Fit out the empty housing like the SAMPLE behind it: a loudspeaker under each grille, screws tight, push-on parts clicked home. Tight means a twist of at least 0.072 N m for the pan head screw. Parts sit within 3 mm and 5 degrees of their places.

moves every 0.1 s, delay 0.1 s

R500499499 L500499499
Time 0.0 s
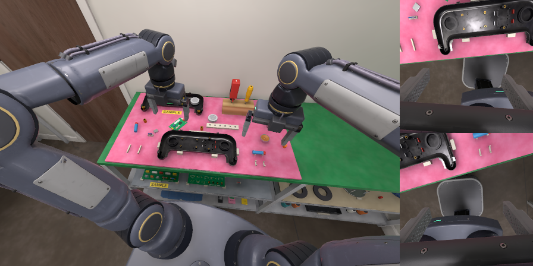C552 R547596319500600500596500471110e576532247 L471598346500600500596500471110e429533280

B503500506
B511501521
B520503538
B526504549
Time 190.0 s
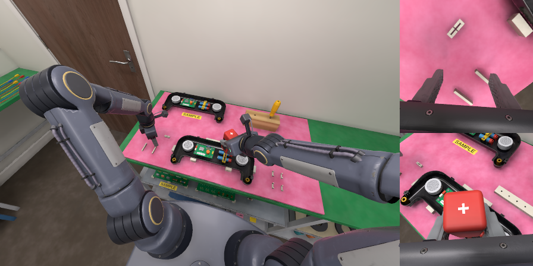C552 R525626340468570563589500546042e570531252 L437665366500600500537500407070e425549314

hold
hold
R501508498
hold
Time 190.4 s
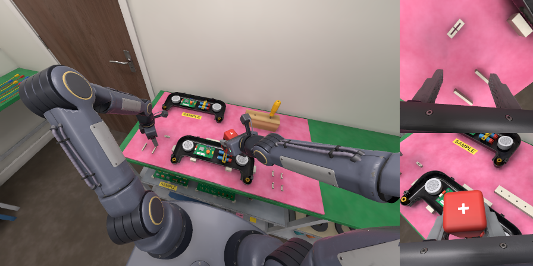C552 R525626340468570563589499546042e570531252 L437665366500600500537500407070e425549314

hold
R501508499
hold
R501508499
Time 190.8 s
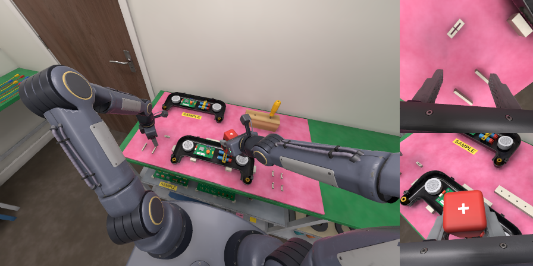C552 R525626340468570563589499546042e569531252 L437664366500600500537500407070e425549314

hold
hold
R501508498
hold
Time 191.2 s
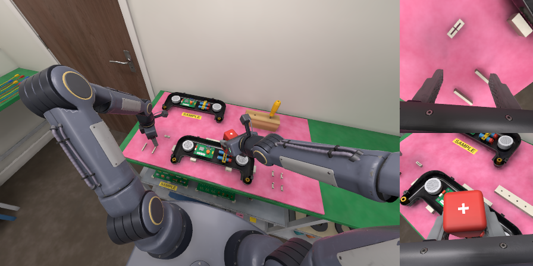C552 R525627340468571563589500546042e569531253 L437664366500600500537500407070e425548314

hold
R501508499
hold
R501508499
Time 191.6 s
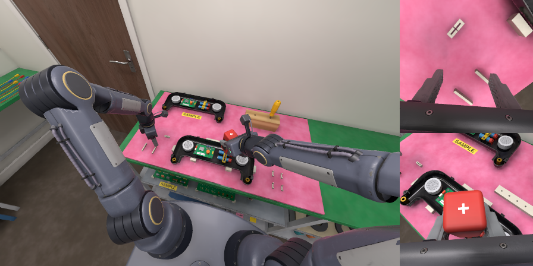C552 R525627340468570563589499546042e569531253 L437664366500600500537500407070e425549314

hold
R501508498
hold
hold
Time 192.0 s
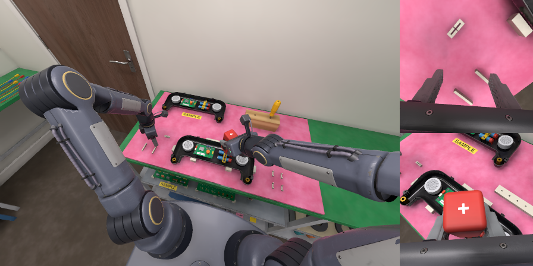C552 R525627340468570563589499546042e569531253 L437664366500600500537500407070e425548314

hold
hold
hold
hold
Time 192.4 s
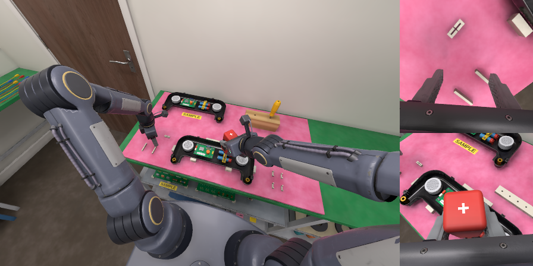C552 R524627340467570563588499547042e569531253 L437664366500600500537500407070e425548314

hold
hold
hold
hold
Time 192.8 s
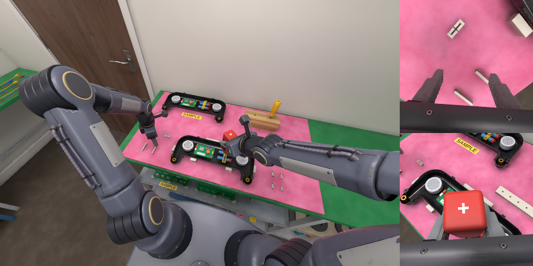C552 R524627339467570563588499548042e570531253 L437664366500600500537500407070e425548314

R500504498499498501500
R499500498500495500500
R499499498500494500500
R499496498500494500500
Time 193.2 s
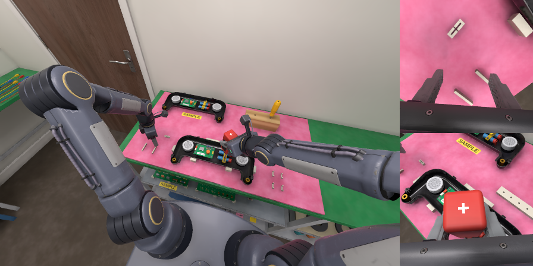C552 R524627339465570562586499551042e573532253 L437664366500600500537500407070e425548314

R500491498500496500500
R501486500
R506489506501502500500
R512493515501506501500
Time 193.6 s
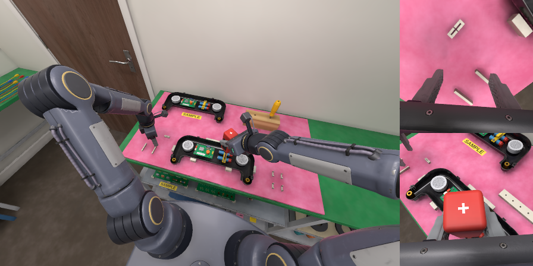C552 R524624339461571559583499556042e580534253 L437664366500600500537500407070e425548314

R521495527500510501500
R529494537500514500500
R533493541500515500500
R533492541501515500500
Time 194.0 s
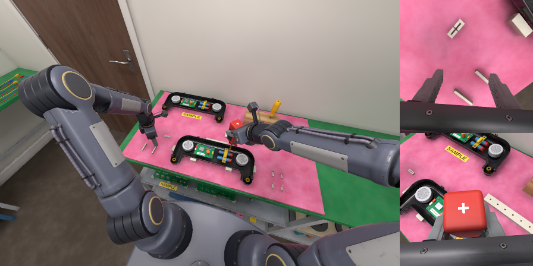C552 R532622351470570564590499543042e578534256 L437664366500600500537500407070e425548314

R534492541501516500500e490503521
R533492541500516500500e490504522
R534492541500516500500e489506524
R533492541501516500500e488507525
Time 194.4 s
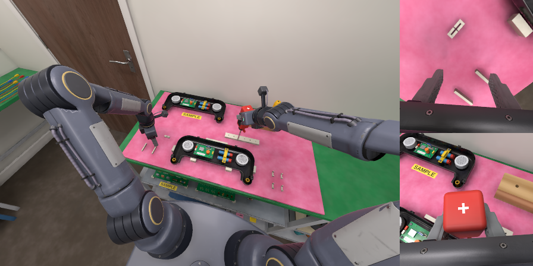C552 R547619369485570569598500521042e575536265 L437664366500600500537500407070e425548314

R533492541501516500500
R534492541501516500500
R534492540501516500500
R533493539501515500500
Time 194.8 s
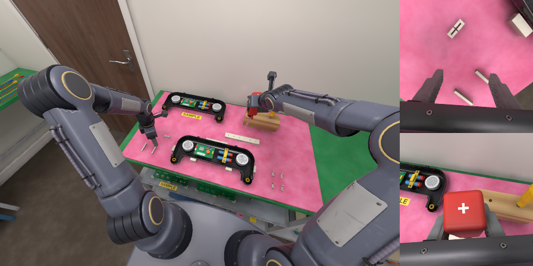C552 R561617387502570571600500498042e570539276 L437664366500600500537500407070e425548313

R531494538500515500500
R528495533500513500500
R520495524501510500500
R513497514501506500500
